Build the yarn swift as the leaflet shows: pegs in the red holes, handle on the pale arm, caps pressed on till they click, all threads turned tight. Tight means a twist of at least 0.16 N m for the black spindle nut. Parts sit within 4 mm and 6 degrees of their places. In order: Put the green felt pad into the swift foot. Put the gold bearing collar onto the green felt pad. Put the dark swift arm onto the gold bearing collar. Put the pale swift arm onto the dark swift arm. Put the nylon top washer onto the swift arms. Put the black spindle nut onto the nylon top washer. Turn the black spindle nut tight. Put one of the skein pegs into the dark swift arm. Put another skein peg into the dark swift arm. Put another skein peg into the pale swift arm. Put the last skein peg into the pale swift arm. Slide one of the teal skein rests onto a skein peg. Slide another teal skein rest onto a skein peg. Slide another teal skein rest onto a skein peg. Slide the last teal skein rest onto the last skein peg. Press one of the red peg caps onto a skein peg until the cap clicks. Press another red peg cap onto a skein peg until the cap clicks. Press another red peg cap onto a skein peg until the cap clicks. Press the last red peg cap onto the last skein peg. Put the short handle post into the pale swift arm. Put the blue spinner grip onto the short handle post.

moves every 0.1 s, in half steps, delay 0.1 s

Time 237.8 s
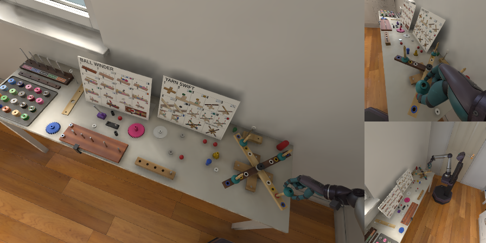C559 R644721290465592482457501590025t516519624i515574626m506544568r490542560l479540554e647640200

R501554498
R499568497
R499578497
R499580497
R499578497
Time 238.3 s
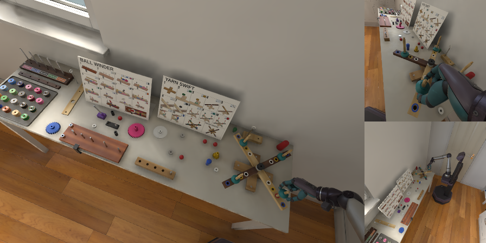C559 R644733290465592482457501590025t516519624i515574626m506544568r490542560l479540554e652642203

R499566497
R499548497
R499530497
hold
hold
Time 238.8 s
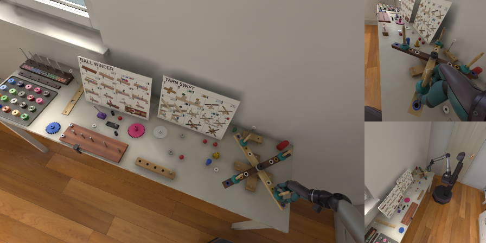C559 R644744290465592482457501590025t516519624i515574626m506544568r490542560l479540554e658646207

hold
hold
Rt500503500
Rt500501500i500499500
Rt500499500i500501500
Rt500497500i500504500
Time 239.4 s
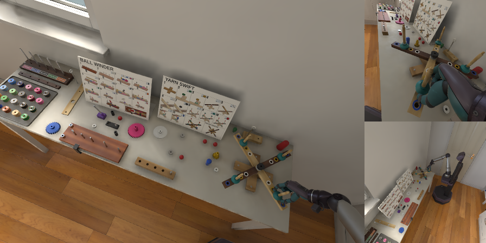C559 R644744290465592482457501590026t516518624i515574626m506544568r490542560l479540554e658646207

Rt500495500i500505500
Rt500493500i500507500m500500503r500500502l500500502
Rt500496500i501504500m500500505r500498503l500499504
Rm500500505r500498504
Rr500499503
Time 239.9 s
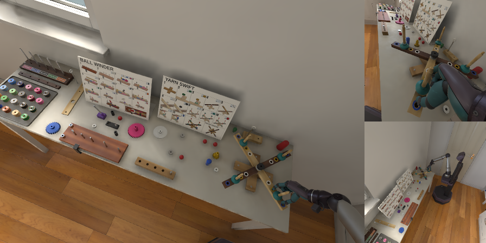C559 R644744290465592482457501590036t515512624i515582626m506543571r490541562l479540557e658646207

Rm500500502l500500501
Rr500500502l500500501
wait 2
R500486500
R500470500
R501440498
R499414497
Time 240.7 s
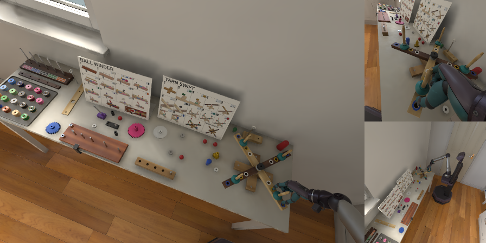C559 R644743290465592482457501590036t515512624i516581626m506543574r490540566l478539559e658646206

R499392497i499500500
R498384499
R499392497
R499410497
R499442497
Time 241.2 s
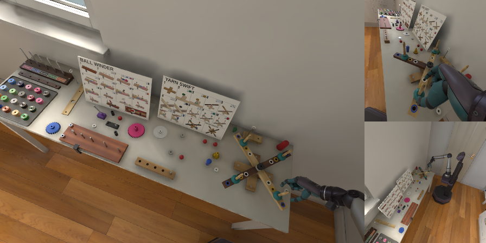C559 R644723290465592483457501590036t515512624i515581626m506543574r490540566l478539559e648641201

hold
hold
hold
hold
R499498497
hold
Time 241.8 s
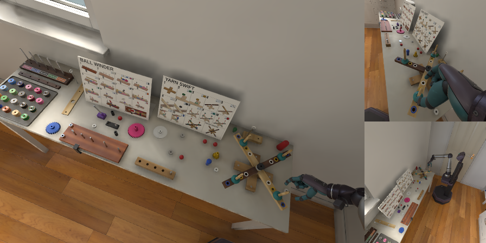C559 R644716290465592482457501590036t515512624i515581626m506543574r490540566l478539559e645639200

Rt499498500i501504500m500500504
Rt499491501i504512501m499505522
Rt500482500i505518500m498527543
Rt500479498i506516499m499552545
Ri506513498m500556529
Rt500492498m502538509
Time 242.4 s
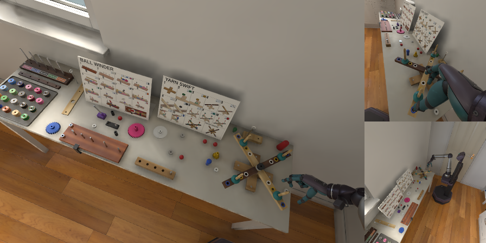C559 R644716290465592482457501590081t515493624i520600626m504578623r490540566l478539559e645639200

Rm502518500
hold
hold
hold
R498480499t500504501i500497501m500498500
R495464504t500518502i500485501m500488500
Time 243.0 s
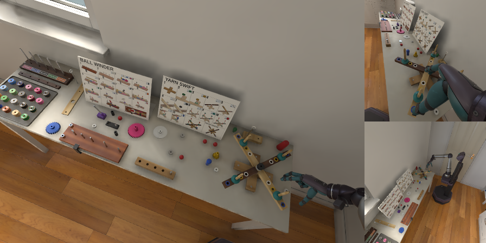C559 R644716290465592482457501590096t515488623i524606624m507606625r490540566l478539559e645639200

R472458528502502497500
R448468553504502493500t500514501i500489500m500488500
R425490576506504490500t500511500i500490500m500488500
R413512588508504486500t500512500i500488500m500488500
R406528593508504486500t500513500i500489500m500488500
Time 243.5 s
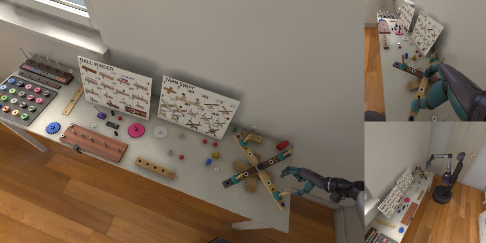C559 R638711297467593484458501591068t515507625i524589626m506591625r490540566l478539559e643639201

R405536595508506486500t500511500i500489500m500488500
R404540596508506486500t500509500i500489500m500488500
R404542596509506484500t500502500i500494500m500493500
R404542596509506484500t500503500i500495500m500495500
R404542596509506484500t500502499i500497499
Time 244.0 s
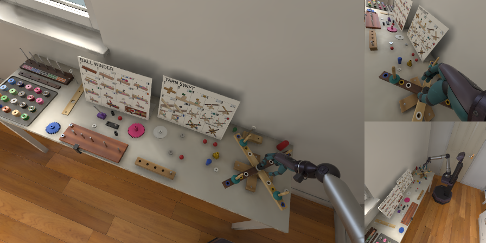C559 R620718317476596489461501592034t515522625i524571626m506573625r490540566l478539559e643642214

R404542596508506486500t500506498i500496499m500497499r500501498l501500498
R404542596506504485500t500501500i500499500m500498500r500501500l501500500
R404542596507504483500i500501500m500499500r500500501
R404544596507504483500
R404544596509506484500i500501500
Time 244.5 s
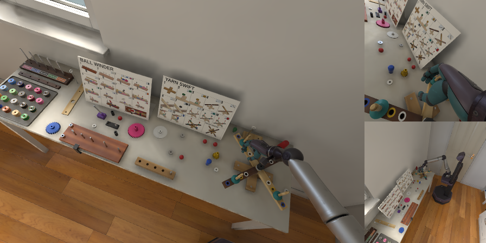C559 R601726337485599493464501593029t515525624i524568625m506569625r490540565l479539559e636648232

R405544597509506484500
R406550596508506486500
R412558590506506485500
R425576576505504487500
R442590559506504490500
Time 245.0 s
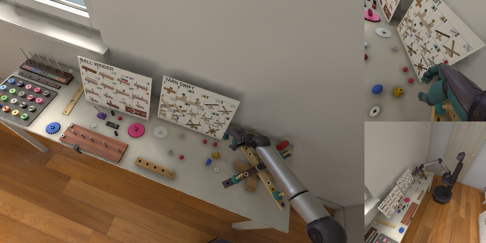C559 R583736356495600498467501595030t515524625i524569625m506569625r490540566l479539559e620660250

R464590537
R483578518
R494550506
hold
hold
